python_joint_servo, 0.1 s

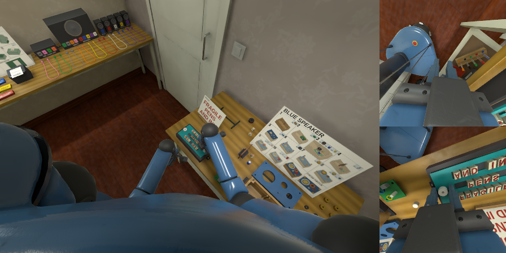R joints -29 7 91 0 -99 -104, 432 -20 830, 0 0 -100, 73 68 0, 30. L joints -10 -11 98 0 -86 79, 355 167 753, 0 0 -100, 93 -36 0, 20. Torso joints 732. Base. Camera 97 12 1642, 50 9 -86, 17 -98 0
right.servo_j([-0.507, 0.130, 1.593, -0.001, -1.725, -1.810])
right.gripper.move(0.030)
left.servo_j([-0.178, -0.200, 1.706, -0.003, -1.503, 1.385])
left.gripper.move(0.020)
torso.move(0.732)
base.move(0.000, 0.000, 0.000)

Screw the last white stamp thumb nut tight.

right.servo_j([-0.508, 0.130, 1.592, -0.002, -1.724, -2.316])
